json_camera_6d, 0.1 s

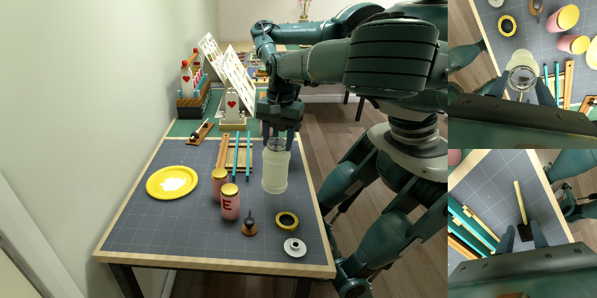R 204 -16 907, 5 83 55, 90 21 -39, 34. L 146 -16 706, 5 84 55, -86 -24 46, 54. Base. Camera 1316, -5 -84 -54
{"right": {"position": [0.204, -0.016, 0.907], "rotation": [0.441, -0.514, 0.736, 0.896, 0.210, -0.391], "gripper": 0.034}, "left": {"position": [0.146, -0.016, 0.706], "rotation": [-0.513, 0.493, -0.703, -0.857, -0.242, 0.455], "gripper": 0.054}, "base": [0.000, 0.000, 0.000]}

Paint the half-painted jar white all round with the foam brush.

{"right": {"position": [0.207, -0.001, 0.915], "rotation": [0.454, -0.512, 0.729, 0.890, 0.216, -0.401], "gripper": 0.022}, "left": {"position": [0.147, -0.017, 0.706], "rotation": [-0.513, 0.493, -0.703, -0.857, -0.242, 0.455], "gripper": 0.044}, "base": [0.000, 0.000, 0.000]}
